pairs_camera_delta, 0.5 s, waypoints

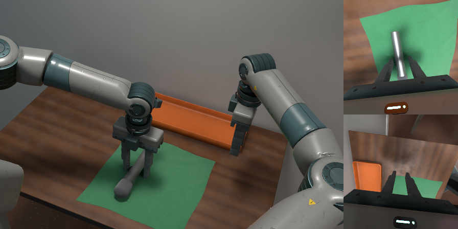R 181 88 1111, -8 75 65, -38 58 -72, 34. L -101 158 1151, -8 75 66, 92 31 -24, 54. Camera 909, 8 -75 -66

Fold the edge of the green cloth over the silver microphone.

R: position x=-37 y=-9 z=+13 | L: position x=-37 y=-26 z=-51 rotation rx=+2.0 ry=-19.5 rz=-17.0
